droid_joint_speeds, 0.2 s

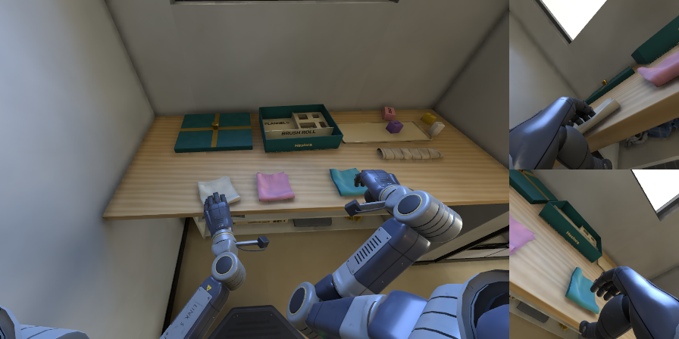R joints -35 21 71 132 3 -91 -40, 418 -337 948, 24 -19 -95, 96 -7 26, 50, tips 15 14 125, 21 79 125, 4 80 125, -13 79 122, -27 82 109. L joints -7 -12 -31 103 -78 -53 78, 457 87 830, 62 15 -77, -74 -19 -64, 72, tips 15 -3 124, 22 -90 125, 4 -90 125, -13 -90 122, -28 -92 108. Torso joints 554. Base. Camera 111 -5 1414, 67 -4 -74, -5 -100 0

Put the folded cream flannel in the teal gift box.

[0.00, 0.00, 0.00, 0.00, 0.00, 0.00, 0.00, 0.47, 0.000, 0.000, 0.000, 0.000, 0.000, 0.000, 0.000, 0.000, 0.000, 0.000, 0.000, 0.000, 0.000, 0.000, 0.000, 0.00, 0.01, 0.00, -0.08, -0.10, -0.02, 0.14, 0.25, 0.000, 0.000, 0.000, 0.000, 0.000, 0.000, 0.000, 0.000, 0.000, 0.000, 0.000, 0.000, 0.000, 0.000, 0.000, 0.000, 0.000, 0.000, 0.00]
